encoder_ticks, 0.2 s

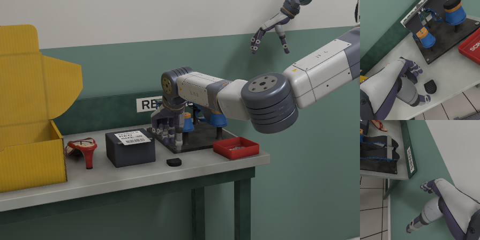R joints 10 141 -42 125 -34 11 159, 388 -474 249, 0 0 -100, 100 0 0, 96, tips 15 -12 123, 21 106 124, 4 106 125, -13 107 122, -28 104 102. L joints 60 32 -68 82 73 -55 -13, 618 78 62, 0 0 -100, -56 83 0, 62, tips 15 -8 125, 24 -85 126, 7 -86 126, -10 -40 66, -21 -39 60. Torso joints 699. Base. Camera 272 1380 494, 23 -94 -26, -97 -23 -3
2157,3647,1566,3466,1658,2171,3855,96,15,-12,123,21,106,124,4,106,125,-13,107,122,-28,104,102,2736,2409,1270,2980,2876,1425,1897,62,15,-8,125,24,-85,126,7,-86,126,-10,-40,66,-21,-39,60,699,0,0,2048

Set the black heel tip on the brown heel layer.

2157,3647,1566,3467,1658,2170,3855,96,15,-12,123,21,106,124,4,106,125,-13,107,122,-28,104,102,2727,2407,1268,2971,2873,1435,1888,62,15,-9,125,24,-86,126,7,-86,126,-10,-41,65,-21,-39,60,699,0,0,2048
